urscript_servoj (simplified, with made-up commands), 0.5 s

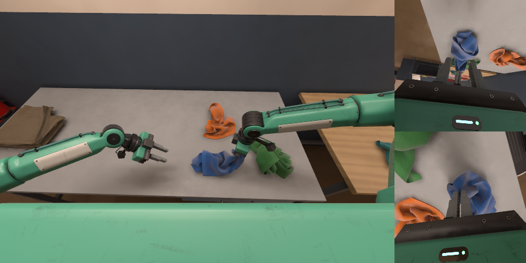R joints 88 45 -117 123 72 -66 15, 438 -185 937, 0 1 -100, -91 40 0, 4. L joints 38 62 -65 124 91 -47 -47, 412 141 967, -1 -73 -69, 100 -1 -1, 36. Torso joints 757. Base. Head 0 54. Camera 128 1 1538, 58 0 -81, 0 -100 0
right: servoj([1.5320, 0.7855, -2.0422, 2.1385, 1.2587, -1.1590, 0.2690])
right: rq_move(245)
left: servoj([0.6628, 1.0794, -1.1390, 2.1557, 1.5937, -0.8222, -0.8124])
left: rq_move(170)
set_torso([0.757])
set_base([0.000, 0.000, 0.0000])
set_head([0.0001, 0.9482])

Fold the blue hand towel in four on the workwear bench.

right: servoj([1.6386, 0.7971, -1.9180, 2.1943, 1.4489, -1.1844, 0.1412])
right: rq_move(242)
left: servoj([0.5487, 1.1344, -1.0451, 2.0764, 1.9369, -0.7573, -1.1762])
set_base([0.000, 0.000, 0.0003])
